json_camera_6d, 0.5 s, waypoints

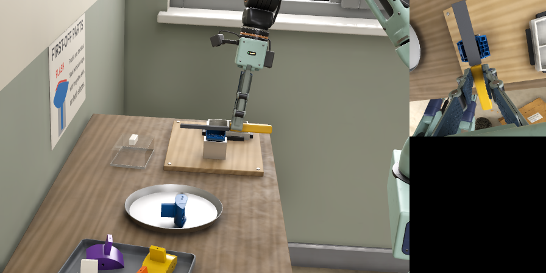R 74 -37 1530, -18 97 14, 2 -14 99, 21. Base. Camera 1427, 5 -93 -36
{"arm": {"position": [0.074, -0.037, 1.530], "rotation": [-0.983, -0.185, -0.008, 0.018, -0.137, 0.990], "gripper": 0.021}, "base": [0.000, 0.000, 0.000]}

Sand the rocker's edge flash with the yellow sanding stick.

{"arm": {"position": [0.104, -0.031, 1.521], "rotation": [-0.985, -0.174, -0.020, 0.028, -0.270, 0.963], "gripper": 0.000}, "base": [0.000, 0.000, 0.000]}
